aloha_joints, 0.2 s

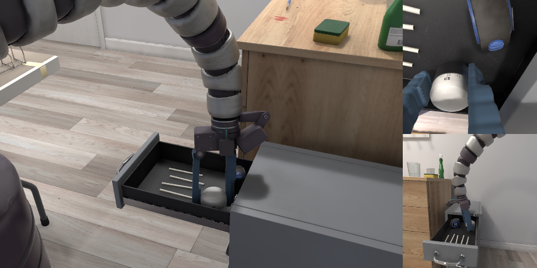R joints -30 28 1 14 -12 17 147, 542 208 38, -8 -22 -97, 93 -37 0, 60. Torso joints 98. Camera 202 -450 720, 33 77 -55, 92 -40 -2
[-0.516, 0.484, 0.026, 0.247, -0.213, 0.295, 2.568, 0.52, 0.098]

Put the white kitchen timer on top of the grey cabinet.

[-0.523, 0.461, 0.020, 0.253, -0.196, 0.313, 2.564, 0.44, 0.098]
